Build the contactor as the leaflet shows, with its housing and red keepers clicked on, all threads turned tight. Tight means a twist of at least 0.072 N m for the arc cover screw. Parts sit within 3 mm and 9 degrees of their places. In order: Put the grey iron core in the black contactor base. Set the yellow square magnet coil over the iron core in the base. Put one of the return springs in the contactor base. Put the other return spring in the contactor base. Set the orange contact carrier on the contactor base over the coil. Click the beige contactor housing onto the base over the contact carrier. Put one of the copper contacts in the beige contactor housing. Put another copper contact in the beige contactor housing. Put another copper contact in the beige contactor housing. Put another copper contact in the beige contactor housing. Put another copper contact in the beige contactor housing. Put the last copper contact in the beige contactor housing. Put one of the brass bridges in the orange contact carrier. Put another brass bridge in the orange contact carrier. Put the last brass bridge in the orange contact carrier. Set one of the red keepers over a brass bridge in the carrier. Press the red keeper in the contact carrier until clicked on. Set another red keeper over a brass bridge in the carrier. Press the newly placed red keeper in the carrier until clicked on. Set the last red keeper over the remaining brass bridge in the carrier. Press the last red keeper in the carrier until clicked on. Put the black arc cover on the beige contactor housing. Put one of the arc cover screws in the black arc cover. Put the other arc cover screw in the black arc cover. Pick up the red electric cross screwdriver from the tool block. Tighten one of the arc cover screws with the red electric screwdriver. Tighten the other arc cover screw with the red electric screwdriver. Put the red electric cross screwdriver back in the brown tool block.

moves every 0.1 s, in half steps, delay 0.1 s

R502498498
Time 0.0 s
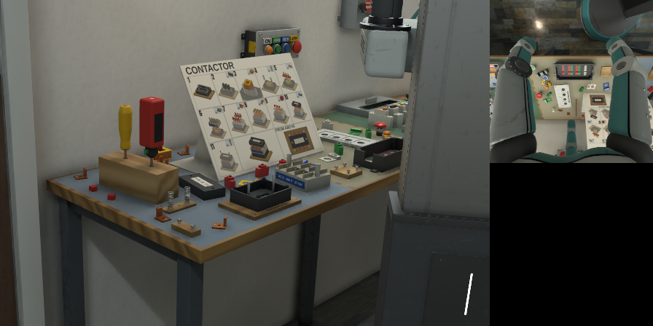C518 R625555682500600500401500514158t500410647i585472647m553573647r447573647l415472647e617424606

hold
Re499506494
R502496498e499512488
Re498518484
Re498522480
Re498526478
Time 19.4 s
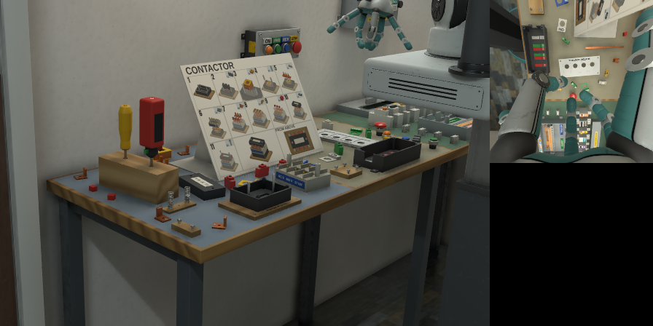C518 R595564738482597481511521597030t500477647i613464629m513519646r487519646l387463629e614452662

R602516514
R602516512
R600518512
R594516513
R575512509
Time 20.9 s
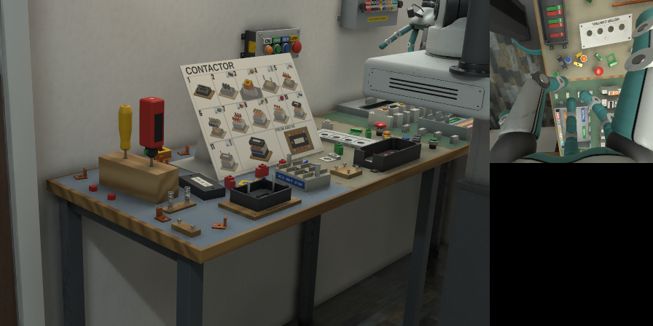C518 R633576742484597483529521594027t500479646i613464629m513518646r487518646l387463629e629458669

R497564468498566484500l499500499
R497564468500566484500l498500498
R497564466500566484500i500501500
R497564466501566486500
R497564468501568488500l498499498
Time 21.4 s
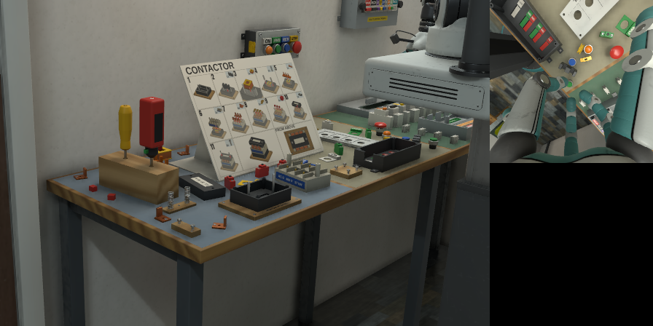C518 R632592735490599489576515563028t500478647i613463629m513518646r487518646l391465633e628458670

R497564468501568488500
R497564468503566488500
R495564468505566489500l496499496
R495562468505566489500
R497560468505564491500
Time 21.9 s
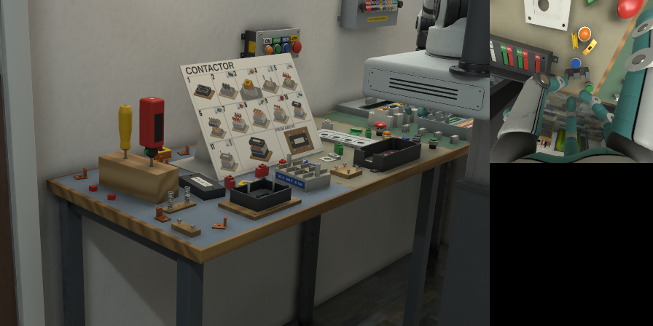C518 R632610727496600495600505506028t500478647i613464629m513518646r487518646l391465633e627462674

R497548474505554493500l498499498
R498534482504538496500
R499516490504520498500
Rl496499496
hold
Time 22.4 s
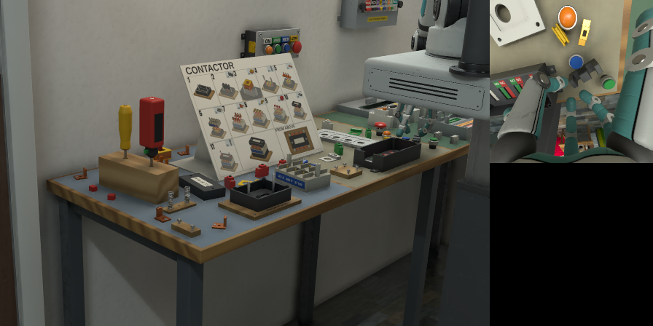C518 R631622722500600500594500465028t500478647i613464629m513518646r487518646l392465634e626467679

Rl497499498
hold
R502500498l496499496
Rl497499497
hold
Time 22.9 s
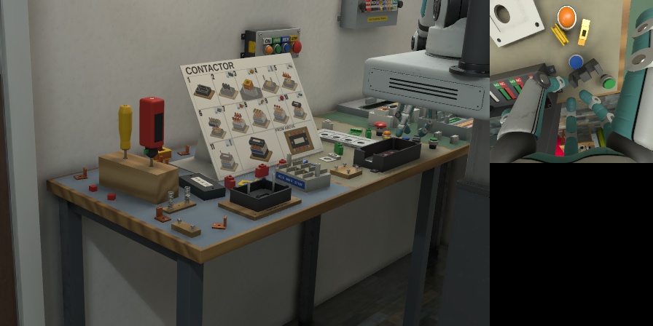C518 R631622722500600500594500465028t500478647i613464629m513518646r487518646l390464631e626467679

R500500498
R504516500
R506532501
R506534501
R504528500
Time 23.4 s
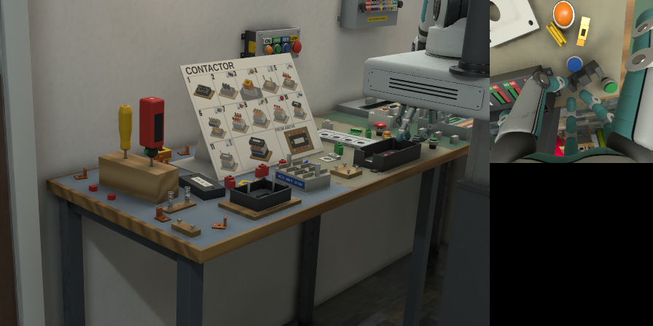C518 R632627722500600500594500465028t500478647i613464629m513518646r487518646l388464629e627470681

R502516498500500500500
R500504498
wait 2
Rt500504500m498498500r502498500
Rt500505500m497496500r503496500
Rt500505500
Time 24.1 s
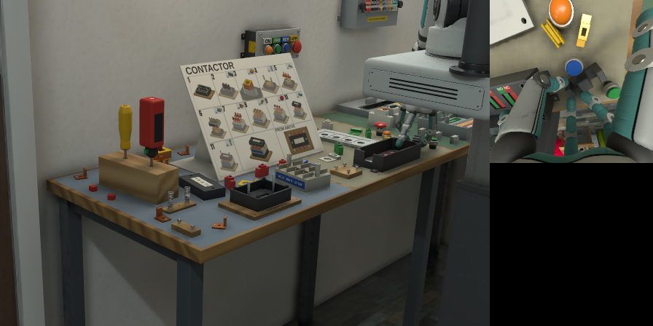C518 R632630722500600500594500465027t500479647i613464629m513517647r487517647l388464629e628473684

Rt500505500m497496500r503496500
Rt500500499m497496500r503496500
Rt500499499m499500500r503496500
Rt500508496i499500501m496495497r503496497
Rt500521489i496501504m491487491r509489491l504501504
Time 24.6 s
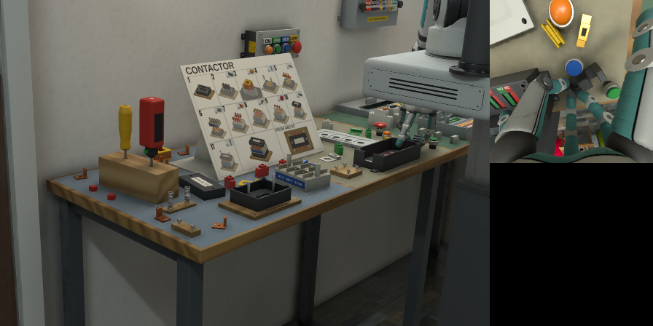C518 R632630722500600500594500465018t500481647i613464629m510513647r491512647l388464629e628473683

Rt500525485i494502505m488484488r511485488l506502505
Rt500522486i494502505m488483487l506502505
Rt500519488i494502505m487480485r511492492l506502505
Ri494502505m486478483r512495493l506502505
Rt500519488i494502504m486477483r513495493l506502505
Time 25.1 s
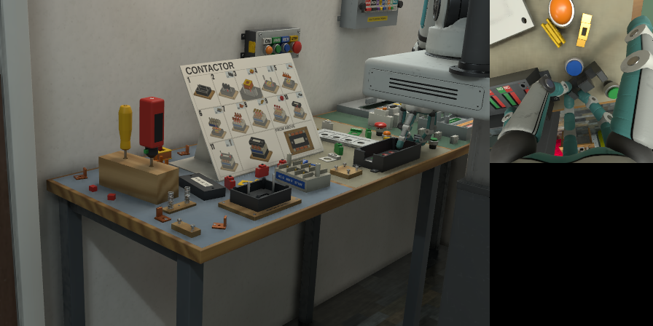C518 R632630722500600500594500465012t500487645i606466635m510515647r491506644l394466635e627473683

Rt500519487i494502504m485477482l506502504
Rt500520487i493502504m485476482r514495493
R500494500t500521486i493502504m484476481r515495492
R500488500i493502504m484475480r516495491l504501502
R500480498t500521485i493502504m483474479r516495491l505501503
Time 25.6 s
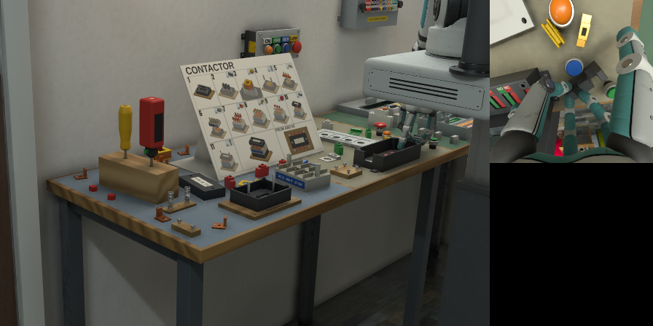C518 R632630722500600500594500465012t500488645i596469641m511515647r492506644l402468641e627473683

R502470498m482474478r516495491l505502503
R502460498t500523483m479473476r516494490
R500454498t500524482m477472474r516492490
R498460498m476472473r516493490l501500500
R500478498t501523483l501500500
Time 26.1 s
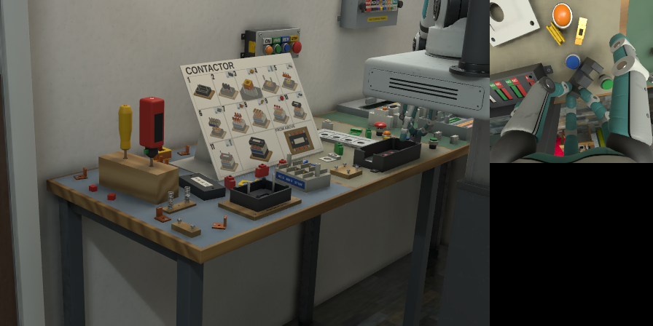C518 R632622722500600500594500465010t500489644i590471645m513514647r495507643l407470644e627467679

Rt501522484m474473472r512492491l502500500
Rt501522484l503501501
Rt501522484m473472471
Rt501522484m472472470r512493491
Rt502521484m472472469
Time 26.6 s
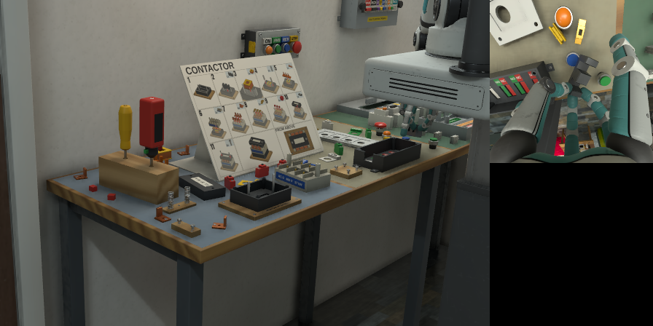C518 R632619722500600500594500465010t500489644i589471645m515514648r497508643l411471645e627465677

R500484500502498500500t502521485m472472470r512493492
R503462506504492500500t502521485m472471469r512494492
R506460520508478501500t502521485m472471468
R512480539514462503500t502521485m472470467
R517500555518450500500t502521485r512495493
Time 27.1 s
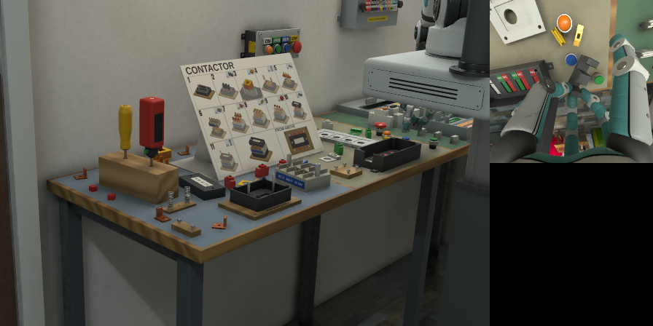C518 R633614724500600503596501473010t500489644i589471645m513515648r496508643l411471645e627462674

R520506560520446498500t502521485m472470466
R517516555520448496500t502521485m472469466
R517530547518454496500t502521485
R512544537516462496500t502521486m474468465r512496494
R508550521510478497500t502521486m474467464
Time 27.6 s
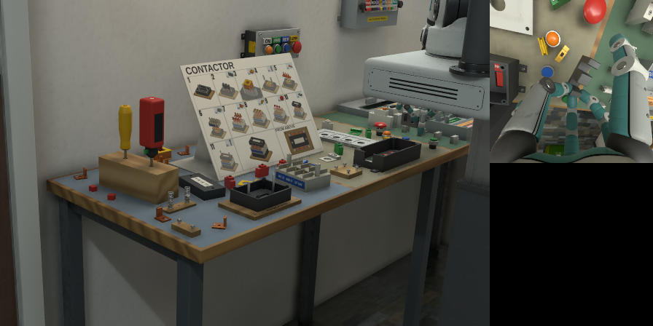C518 R637618740496598518598500518010t500489644i589471645m511516647r496508643l411471645e631468679

R503546508506490497500t500520484m488477484r508487489
R500530500t500520484
R500510498500500500500t500493505i523492484m504502503r495508507l476492484
Rt500495505m502499502r497505506
Rt500496505m500497501r498503505
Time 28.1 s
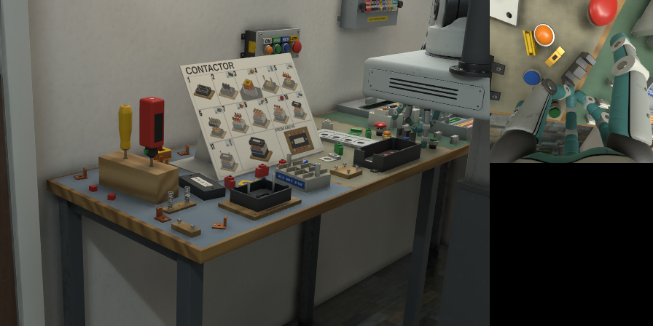C518 R638627743496597522596498529000t500494642i595469643m506511645r497504641l405469642e633475684

Rt500498504i507498494m497496500r501499502
Rt500498504m497495500r503497501
Rt500498504m496495499r504494502
Rt500498504m494493501
Rt500502499i499501501m492490496r508489493l501500501
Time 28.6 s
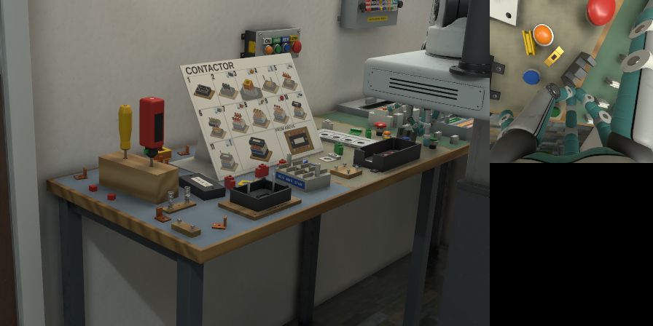C518 R639626743496597523596498529000t500499643i613463629m507509648r493508650l387463629e633475684

R500500500500500500500t500513490i496501503m485481483r517477484l503501503
Rt500509493i495502505m488485485r515482488l505502505
Rt500507496i494502505m490488489r513485491l505502504
Rt500507495i494502505m490489490l504501503
R500496496t500508493m489488489r513485489l503501502
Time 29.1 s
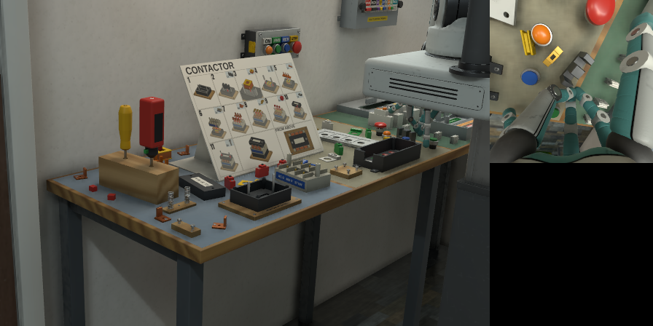C518 R639627744496597523596498529000t500500643i608465633m507506648r494506651l392465634e633475684

Rt500505495i499500501m491491491r511488492l501500501
Rt500494499i503499497m497501496r503499497l497499498
Rt500481502i507498494m505511499r494513500l494498495
Rt500477503i507498493m507515500r491517498l494498495
Rt500481504r489519501
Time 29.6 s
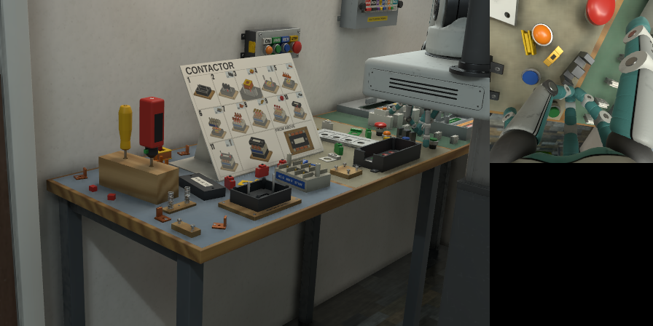C518 R639626744496597523596498529002t500492642i607465634m507508646r494506650l391464633e633475684

Rt500487504m504507501r494509498
Rt500490504i501500500m502502500r498502498
Rt500492505i501500500
R496490502498500500500t500493505m500499500
R492466505496500498500r500499500
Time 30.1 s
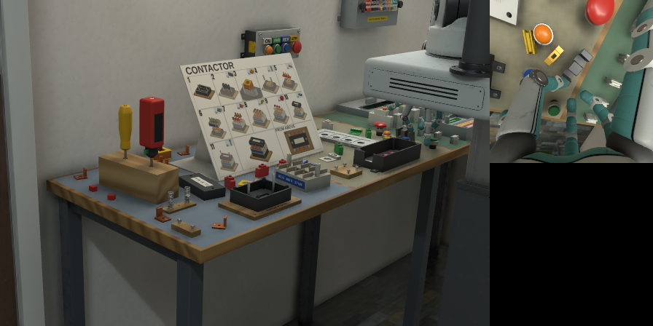C518 R639626743495597522596498529032t500477644i614463629m514520647r486520647l387463629e633474684

R485462511488500497500t500500501i501499499
R476482520476500496500t500504499i502499498r501499500
R474500525471500495500t500505498
R478506522475500494500i500500499
R485502513485500495500t500502499
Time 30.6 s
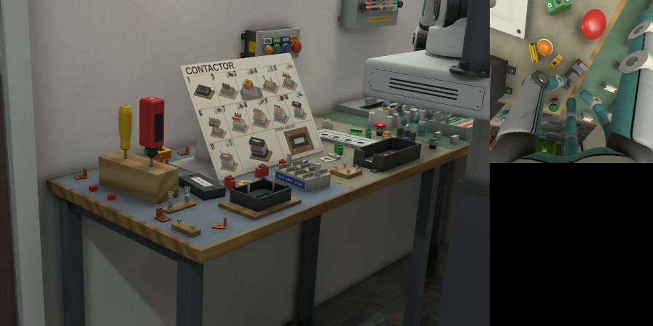C518 R634621747498600507596500529032t500475648i613463629m514519647r486519647l387463629e628475685

Rm500499500
R500498496498500500500
Ri500500501
hold
Ri500500501
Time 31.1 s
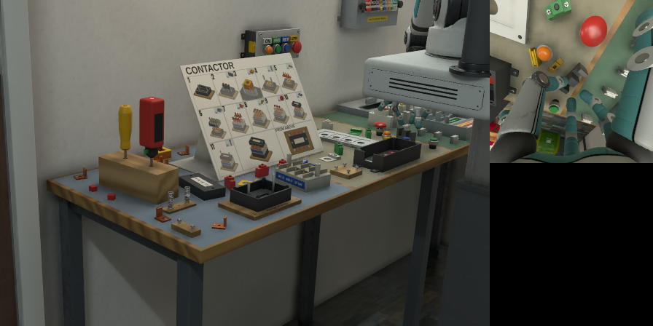C518 R633622749500600500596500529031t500477647i613463629m514519647r486519647l387463629e626478687

hold
hold
R500516502i501500499
R500534504502498500500
R500538502i502499498
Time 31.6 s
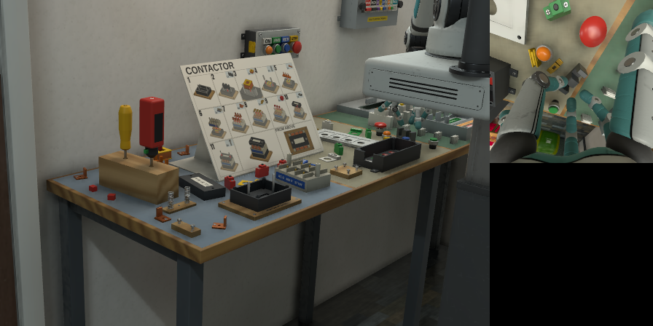C518 R632623749500600500596500529031t500477647i611464631m514518647r486519647l387463629e626479688

R500530500
R500516498500500500500
Ri501500499
hold
hold
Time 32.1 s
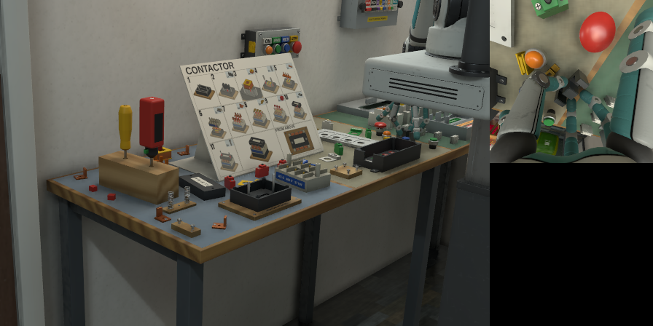C518 R632630750500600500595500530031t500477647i613463629m514518647r486519647l387463629e627484691

Rt500504500m497497500r503496500
Rt500505500m497496500r503495500
Rt500505500m496496500r504495500
Rt500505500m496495500r504495499
Rt500500499m497495500r501499499
